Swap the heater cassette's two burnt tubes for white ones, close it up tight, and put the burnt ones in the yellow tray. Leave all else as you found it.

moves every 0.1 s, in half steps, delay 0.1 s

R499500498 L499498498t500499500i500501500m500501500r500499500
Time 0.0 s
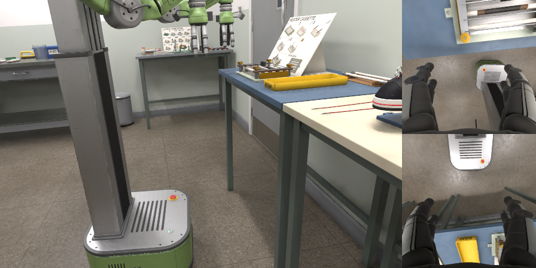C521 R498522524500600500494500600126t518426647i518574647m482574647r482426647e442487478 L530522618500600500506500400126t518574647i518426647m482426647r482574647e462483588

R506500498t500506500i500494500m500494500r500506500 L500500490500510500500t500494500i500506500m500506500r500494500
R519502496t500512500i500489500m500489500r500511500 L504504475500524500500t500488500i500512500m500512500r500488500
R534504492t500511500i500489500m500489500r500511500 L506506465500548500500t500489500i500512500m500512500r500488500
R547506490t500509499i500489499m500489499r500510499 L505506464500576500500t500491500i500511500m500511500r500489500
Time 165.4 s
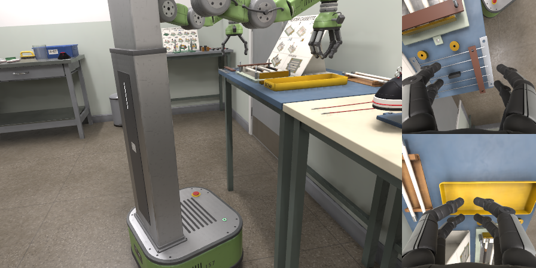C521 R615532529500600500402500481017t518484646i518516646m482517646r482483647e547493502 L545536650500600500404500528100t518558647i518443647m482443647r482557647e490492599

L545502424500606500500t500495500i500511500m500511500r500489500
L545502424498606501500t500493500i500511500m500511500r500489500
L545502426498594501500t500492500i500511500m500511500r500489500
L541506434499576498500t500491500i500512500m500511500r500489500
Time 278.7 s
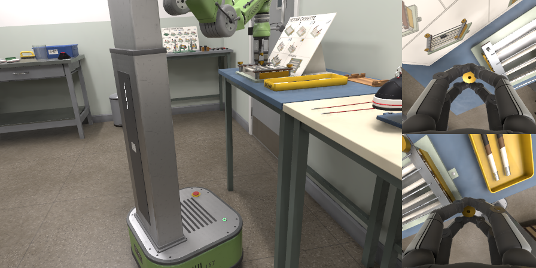C521 R560537552500600501497501400000t519495646i518502646m482504646r482498646e515498494 L579537642500600500476500403000t519505646i518499645m482497646r482503646e512474603

R494488525497394500500e508500514 L511488474500404500500e507494490
R493494528500394500500 L510494473500404500500m500514493r500486493e507498490
R493498528500396500500i500486493r500515492e504494509 L511498472500406500500e507498490
R492498526500396500500i500487493r500513493 L511500472500408500500i500514493r500483492
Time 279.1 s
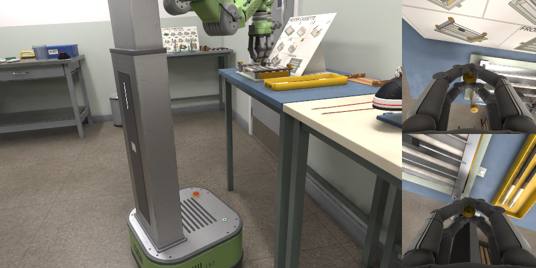C521 R559536558501600500568500427000t519495646i518502646m482504646r482498646e517497497 L582536636500600500545500411000t519505646i518498645m482497646r482503646e513473601

R494500525500398500500 L510500473500410500500i500512494r500486493e507500490
R494502525500412500500r500513493e503492508 L511500472500426500500i500514493r500483492e507504490
R492504523500432500500 L510504473500444500500
R494510519500458500500 L506512481500468500500
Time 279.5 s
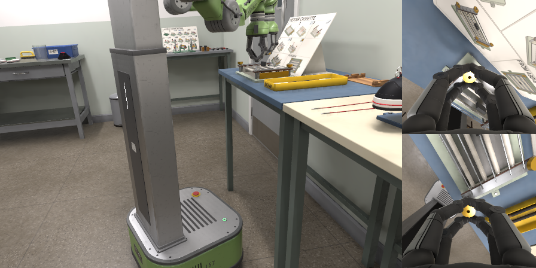C521 R558536564500600500599500484000t519495646i518502645m482504646r482498646e518494501 L584536631500600500586500448000t519505646i518499646m482497646r482503647e514473598

R496518511503482500500 L503516488500486500500t499493497i500509496m500511495r500490494
Ri500486493r500515493 L501510494i500508496m500511495
R499502498
R498500497500500500500 Lt499490495i500514492m500515492r500484492
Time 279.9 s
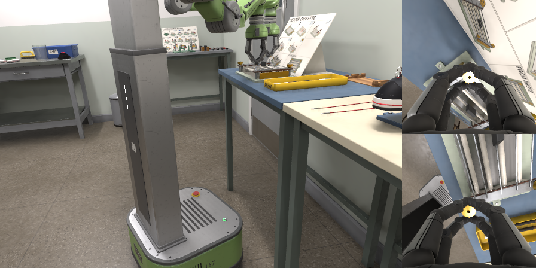C521 R557539565500600501600500492000t519495646i518502646m482504646r482498646e518495501 L585539629499600500589500454000t519505646i518498646m482497646r482503646e515473598

Ri500487493r500513492 Lt499493497i500510495m500511495r500489495
R499498498m500487493 Lt499491495i500515493m500514492r500483492
Rm500486493r500513493
Ri500486493r500514493 L497498500t499493497i500508496m500510495r500490495
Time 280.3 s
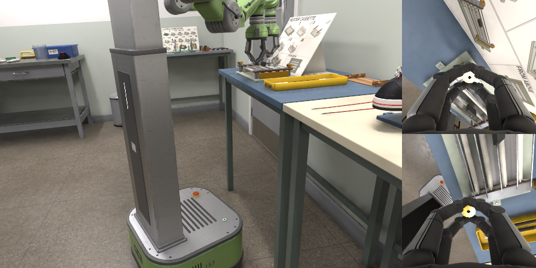C521 R557539565500600500600500492000t519495646i518502646m482504646r482498645e518495501 L585539629500600500589500454000t519506646i518499646m482496646r482502647e515473598

Ri500487493r500513493 Lt499492496i500510494m500512494r500489493
Ri500486493r500514493 Lm500513494
Ri500487493r500513493 Lt500490495i500514493m500515493r500484492
Ri500486493r500514493 Li500513493r500486493
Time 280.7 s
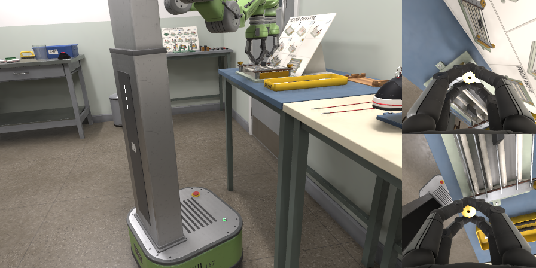C521 R557539565500600500600500492000t519495646i518502646m482504646r482498646e518495501 L585539629500600500589500453000t519505646i518499645m482497646r482503646e515473598

Ri500487493r500513493
R498502501500508500500t500514492i500481489m500480489r500519489e502498503 L496504498499504498500t499487494i500516491m500519490r500482490
R500510500500520500500t500515492i500479488m500479488r500521488e502498503 L495510496500508497500t499487493i500518490m500520489r500480489
R500514500500524500500i500480488m500479488r500520488e500500500 L495514496502510499500i500517490m500519489r500481489
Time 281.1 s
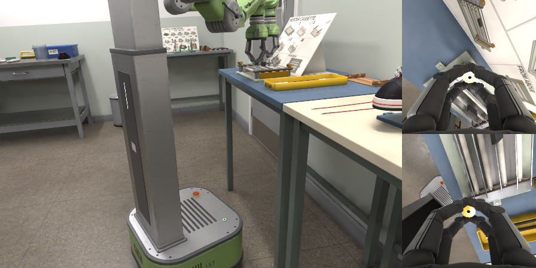C521 R557540565500600500599500485000t519495646i518502645m482504646r482498646e518495501 L585540629501600500587499451000t519505646i518499645m482497646r482503646e514475597

R499516498500520500500t499516492e499500498 L498516497500508500500t499489494i500515492m500517491r500483491
R499516498502512499500e499500498 L498516497500506500500t499486493i500517490m500519489r500480489
R499516498e499500498 L499516498t499485492i500520488m500522487r500478487
R497512500 L499512498i500519489
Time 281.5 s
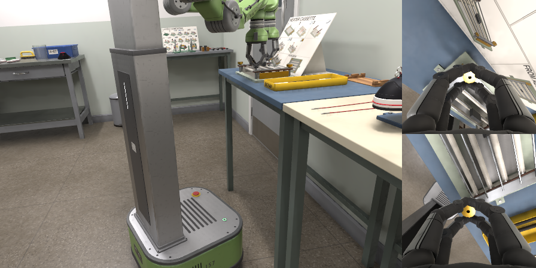C521 R558544565500600500597500475000t519494647i518502645m482504646r482498645e518495500 L585544629500600500585500447000t519505646i518499645m482497646r482503646e514477597

R497506500500500500500 Lm500521487
Lm500522487
Li500520488
hold
R497498500500526500500 L498500497500526500500
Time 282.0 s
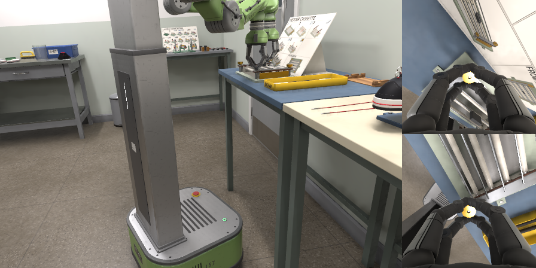C521 R557545565500600500597500475000t519495646i518502645m482505646r482499645e518495500 L585544629500600500585500447000t519505646i518499645m482496646r482503646e514477597

R497498500500574500500i500479488r500521488 L498498497500574500500
R497498500500608500500m500477487 L499498496500608500500
R497498500500620500500 L498498497502620499500i500521488r500476487
R497498500500620500500r500519489 L498498497502622499500i500522488
